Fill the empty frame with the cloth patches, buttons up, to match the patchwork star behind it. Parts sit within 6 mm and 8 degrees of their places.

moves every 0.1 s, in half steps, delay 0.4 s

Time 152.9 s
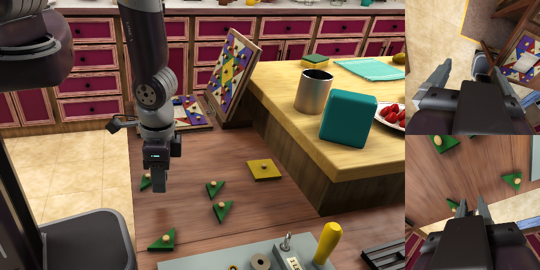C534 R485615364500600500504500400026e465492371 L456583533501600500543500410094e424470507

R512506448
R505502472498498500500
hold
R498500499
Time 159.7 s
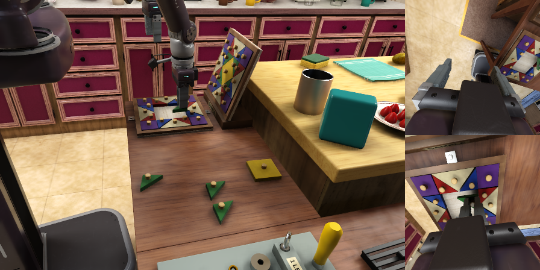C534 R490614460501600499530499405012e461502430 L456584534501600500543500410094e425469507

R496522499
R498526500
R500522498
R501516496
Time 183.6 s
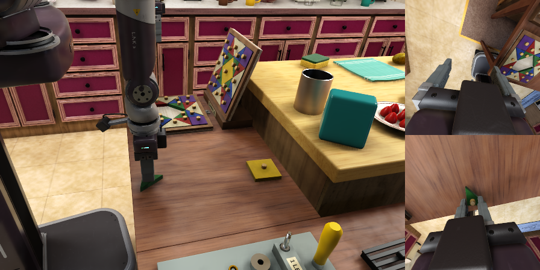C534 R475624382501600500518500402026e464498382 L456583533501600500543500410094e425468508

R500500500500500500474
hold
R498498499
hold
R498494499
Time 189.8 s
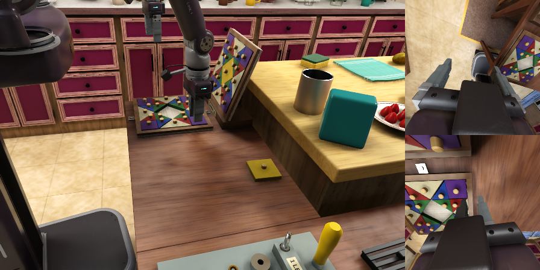C534 R503615440500600500540500408026e470500419 L456583533501600500543500410094e425468508

R573498430498498499500
R573500430
R573502430
R573506430500498498500
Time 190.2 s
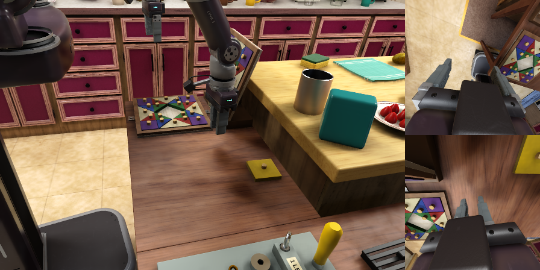C534 R520615424500600500540500409026e478503409 L456583533501600500543500410094e425468508

R570510433
R558510442
R543508458
R525504475
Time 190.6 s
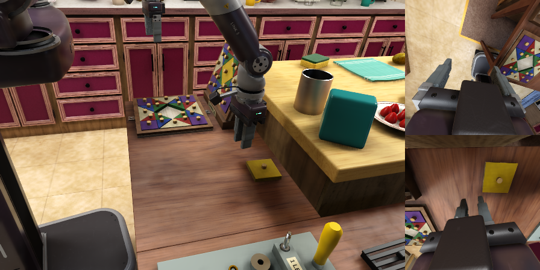C534 R536615409500600500541500409026e486509400 L456583533501600500543500410094e425468508

R510502489
hold
hold
hold
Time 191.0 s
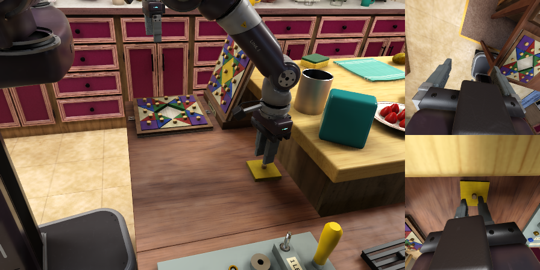C534 R548617398500600500542500409026e492518392 L456583533501600500543500410094e425468508

hold
hold
R498498500
hold
R497498503
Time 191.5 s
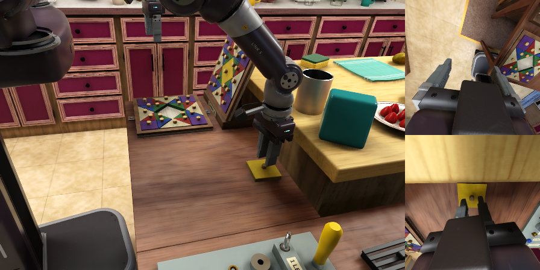C534 R548618397501600500542499409026e492520391 L456583533501600500543500410094e425468508

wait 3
R498512500
R496524501
R496524501
R498520500
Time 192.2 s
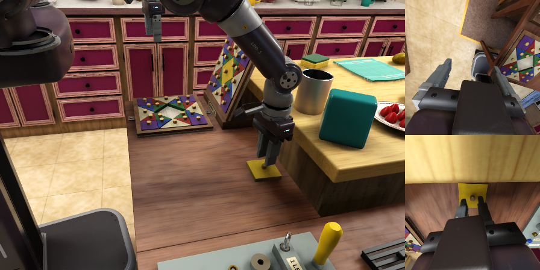C534 R548618398501600500542499409026e492520392 L456583533501600500543500410094e425468508

hold
R498500500
hold
hold
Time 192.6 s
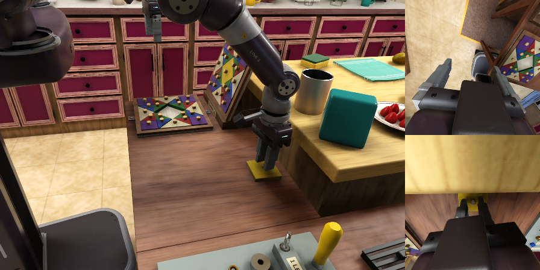C534 R548623398501600499542499409026e492523392 L456583533501600500543500410094e425468508

R498498499500500500474
hold
hold
hold
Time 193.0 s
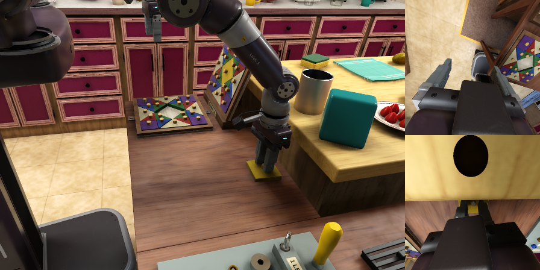C534 R548623398501600500542499409026e493525392 L456583533501600500543500410094e425468508

R498494499
R498474499
R497454503
R483454515500504500500
R468466529500510500500
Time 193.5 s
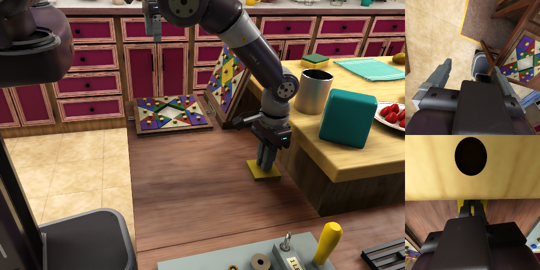C534 R548623398501600499542499409012e493525392 L456583533501600500543500410094e425468508

R450472547500514502500
R437476561500518502500
R431484569500520500500e465464540
R427494570500522502500
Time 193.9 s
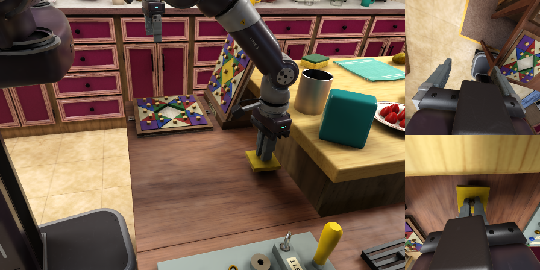C534 R546616400501600499540499408012e491517393 L456583533500600500543500410094e425468508

R427498570500522502500
R427498570502522501500
R427498570502522501500
R427500570500522500500
